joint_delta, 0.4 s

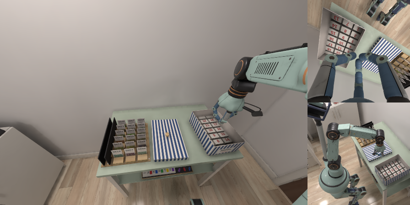R joints 23 -1 101 4 70 -114, 369 -148 238, 0 0 -100, 1 100 0, 6, tips 0 -15 143, 8 5 142, -8 4 142. Torso joints 189. Base. Camera 63 203 622, 77 -6 -64, -8 -100 0

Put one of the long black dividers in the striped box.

R502497503501499497515t500496503i508505504m492505504 B561532516
